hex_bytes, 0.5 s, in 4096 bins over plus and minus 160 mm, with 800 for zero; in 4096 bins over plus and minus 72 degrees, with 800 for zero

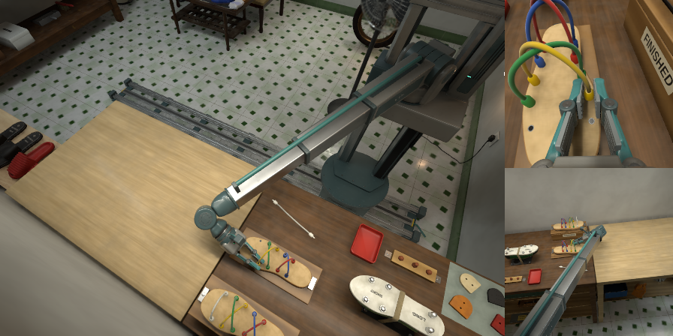R 6 894 205, 72 47 -51, -58 0 -82, 12. Base. Camera 947, -1 84 54, 100 1 0

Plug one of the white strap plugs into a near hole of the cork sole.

7EF7F36B17FF7EC7FDBB8800800800
